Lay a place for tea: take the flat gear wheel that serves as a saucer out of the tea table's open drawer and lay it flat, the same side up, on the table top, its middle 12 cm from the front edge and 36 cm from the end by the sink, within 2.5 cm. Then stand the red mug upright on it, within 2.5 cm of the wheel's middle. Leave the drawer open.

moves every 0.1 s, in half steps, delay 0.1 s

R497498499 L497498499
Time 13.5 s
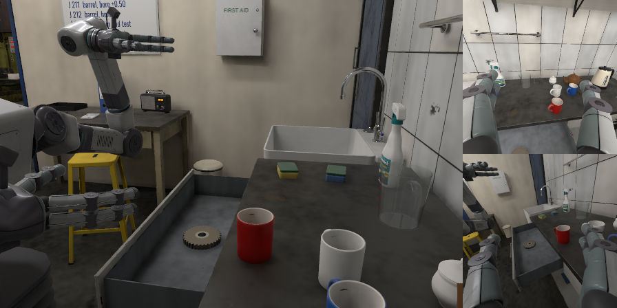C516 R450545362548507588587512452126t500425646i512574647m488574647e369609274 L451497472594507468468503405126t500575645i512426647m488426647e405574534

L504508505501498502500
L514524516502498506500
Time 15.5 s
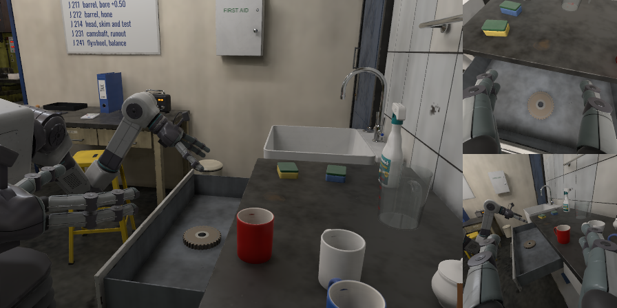C516 R450545362548507588587512452126t500425646i512574647m488574647e369609274 L477580495575566503501502400126t500575645i512426647m488426647e376613512

L497598492504490518500e458508483
L497596492504492516500e460508485
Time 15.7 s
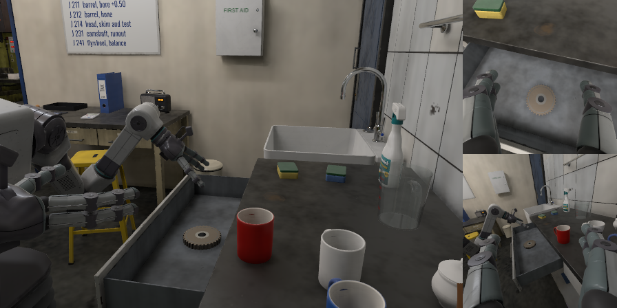C516 R450545362548507588587512452126t500425646i512574647m488574647e369609274 L476591494570571506505504400126t500575645i512426647m488426647e372614510

L496598495502494512500e454508478
L497598497500496506500e447508470
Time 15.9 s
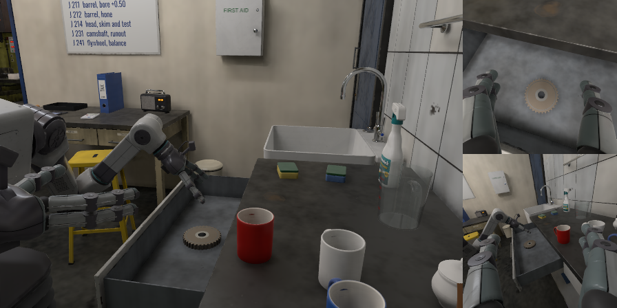C516 R450545362548507588587512452126t500425646i512574647m488574647e369609274 L476603493565575509507506400126t500575645i512426647m488426647e367615508

L497592497e446508469
L497580497e454506472
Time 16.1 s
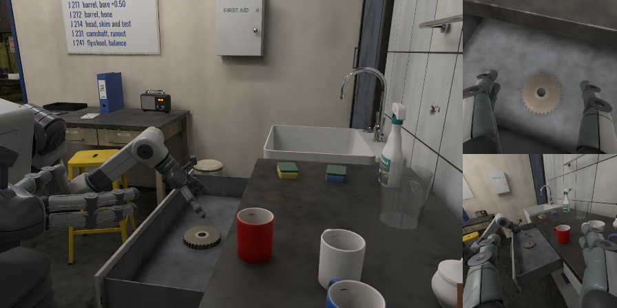C516 R450545362548507588587512452126t500425646i512574647m488574647e369609274 L476614493564576510509506401126t500575645i512426647m488426647e361616505

L497562499e467502478
L498550501e477500483
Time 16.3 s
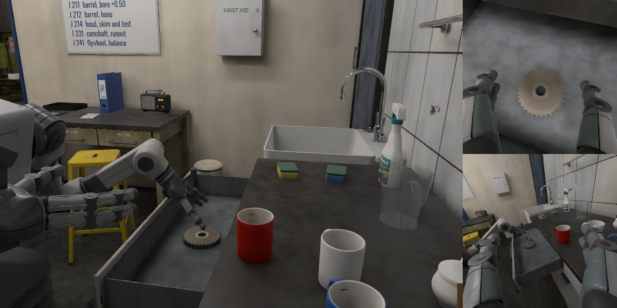C516 R450545362548507588587512452126t500425646i512574647m488574647e369609274 L476622493564576510509506401126t500575645i512426647m488426647e355617502

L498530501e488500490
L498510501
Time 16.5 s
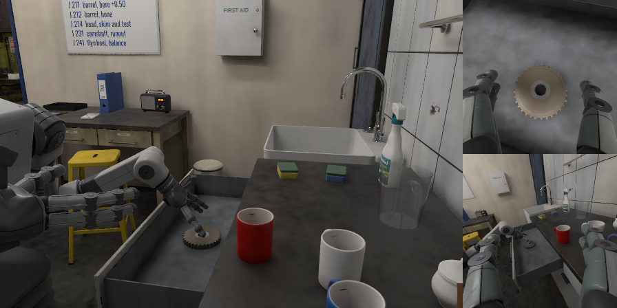C516 R450545362548507588587512452126t500425646i512574647m488574647e369609274 L476627493564576510509506401126t500575645i512426647m488426647e352617500

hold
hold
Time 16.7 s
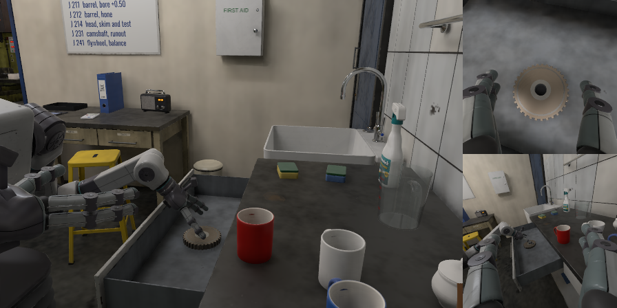C516 R450545362548507588587512452126t500425646i512574647m488574647e369609274 L476628493564576510509506401126t500575645i512426647m488426647e351617499

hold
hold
